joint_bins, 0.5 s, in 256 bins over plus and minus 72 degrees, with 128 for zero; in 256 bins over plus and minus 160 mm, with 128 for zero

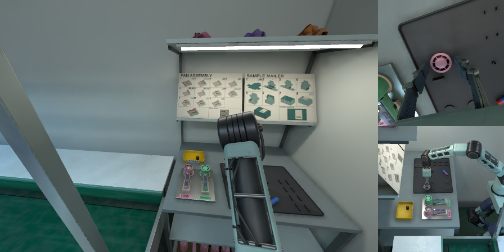R joints -4 42 -30 83 23 61 -23, 575 -152 37, 0 1 -100, -13 -99 -1, 66. Torso joints 234. Camera 12 132 604, 91 -3 -42, -3 -100 0

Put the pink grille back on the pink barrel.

128 129 128 128 128 127 128 73 128
